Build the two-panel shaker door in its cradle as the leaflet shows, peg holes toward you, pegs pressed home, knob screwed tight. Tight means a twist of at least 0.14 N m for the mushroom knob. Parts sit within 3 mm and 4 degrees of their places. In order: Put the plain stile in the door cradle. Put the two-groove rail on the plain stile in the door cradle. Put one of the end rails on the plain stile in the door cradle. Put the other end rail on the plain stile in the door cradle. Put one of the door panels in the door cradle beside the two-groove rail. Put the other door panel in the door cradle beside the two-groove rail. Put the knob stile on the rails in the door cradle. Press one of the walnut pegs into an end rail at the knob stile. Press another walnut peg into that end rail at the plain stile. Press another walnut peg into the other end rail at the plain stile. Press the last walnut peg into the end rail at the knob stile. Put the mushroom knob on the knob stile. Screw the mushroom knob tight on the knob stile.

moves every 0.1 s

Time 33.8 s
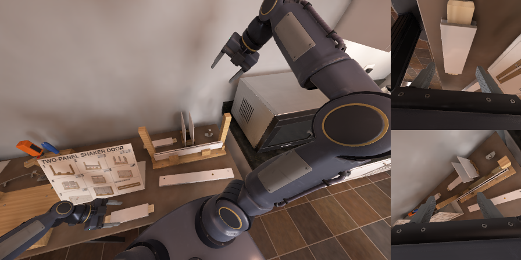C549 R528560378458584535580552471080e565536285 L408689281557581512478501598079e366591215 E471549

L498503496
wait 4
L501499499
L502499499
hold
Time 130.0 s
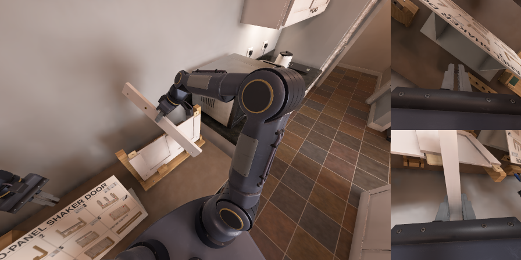C549 R458608364441581497468473409019e538536306 L367639285529595491474499403007e385556226 E471549

R505504496512484490500 L527461518502499506500e521479498
R504504495512482489500 L522469514501499504500e515486498
R504504495511482489500 L516478509501500503500
R504503495510481489500 L509489504
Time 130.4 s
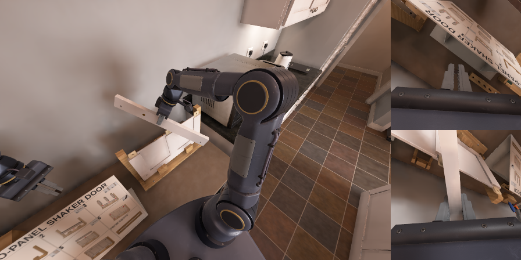C549 R459610362453588497487490401019e535536306 L375629290524597493475499403007e392549226 E471549

R504504495510481489500 L504496501500500500500
R504504495509481489500
R504504495508481490500
R505504496507480490500e486501501
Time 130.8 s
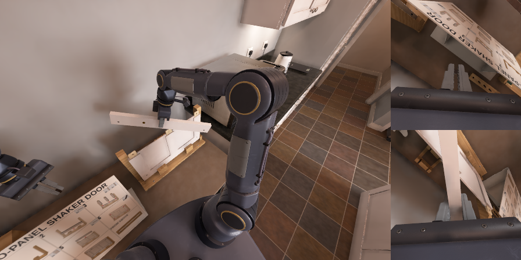C549 R461613360470595498519504402019e532536307 L376628290524597493475499403007e393549226 E471549

R505503496506480489500 L501499500
R504504496505480489500
R503504497505480489500
R504505498504479489500 L501499499
